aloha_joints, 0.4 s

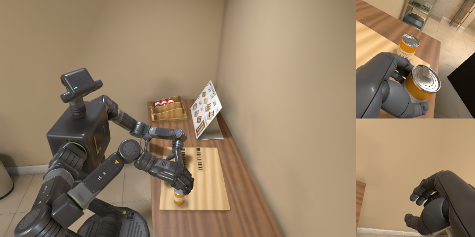R joints 135 73 -105 124 60 -74 64, 478 -326 1197, 41 -7 -91, 89 -16 42, 24, tips 16 27 124, 21 67 125, 4 66 125, -13 67 121, -28 69 109. L joints 30 26 -28 91 94 -82 4, 383 50 875, -66 -53 -53, -66 75 8, 46, tips 14 -16 124, 21 -76 126, 4 -79 126, -12 -79 122, -28 -73 109. Torso joints 294. Base. Camera 480 -873 1843, -3 83 -56, 100 4 1
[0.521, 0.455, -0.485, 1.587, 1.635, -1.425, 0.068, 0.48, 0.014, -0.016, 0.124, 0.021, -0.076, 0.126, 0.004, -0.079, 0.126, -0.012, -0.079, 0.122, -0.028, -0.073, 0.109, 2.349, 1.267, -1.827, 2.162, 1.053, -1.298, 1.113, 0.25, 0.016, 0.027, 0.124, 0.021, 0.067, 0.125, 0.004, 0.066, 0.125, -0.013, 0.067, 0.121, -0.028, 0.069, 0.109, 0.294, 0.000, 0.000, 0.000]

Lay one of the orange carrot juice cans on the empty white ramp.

[0.375, 0.734, -0.360, 1.954, 1.497, -1.338, 0.324, 0.32, 0.016, -0.042, 0.118, 0.020, -0.063, 0.123, 0.004, -0.068, 0.123, -0.012, -0.074, 0.121, -0.028, -0.073, 0.109, 2.349, 1.268, -1.827, 2.162, 1.053, -1.298, 1.112, 0.25, 0.015, 0.027, 0.124, 0.021, 0.067, 0.125, 0.004, 0.066, 0.125, -0.013, 0.067, 0.121, -0.028, 0.068, 0.109, 0.294, 0.000, 0.000, 0.000]
